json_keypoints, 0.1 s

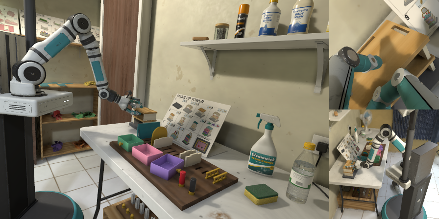R 546 364 876, 88 26 -39, -37 -13 -92, 32, tips 0 -18 143, -20 7 93, 15 23 152, -15 22 151, -85 -28 145. Base. Camera 730 -898 1153, -1 98 -20, 99 3 10
{"arm": {"points": [439.7, 332.7, 923.3, 555.2, 367.3, 900.0, 535.8, 360.5, 852.1], "thumb": [0.0, -18.0, 143.5], "index": [-19.9, 6.8, 92.9], "middle": [15.4, 22.6, 151.6], "ring": [-15.1, 22.1, 151.2], "little": [-85.4, -27.7, 145.2]}, "base": [0.0, 0.0, 0.000]}

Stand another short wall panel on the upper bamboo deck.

{"arm": {"points": [439.8, 332.7, 923.2, 555.6, 367.4, 900.7, 535.6, 360.4, 851.4], "thumb": [0.0, -16.8, 147.0], "index": [-20.0, 6.8, 93.5], "middle": [17.4, 23.6, 149.6], "ring": [-16.1, 23.1, 149.3], "little": [-78.4, -25.7, 146.2]}, "base": [0.1, -0.1, 0.000]}
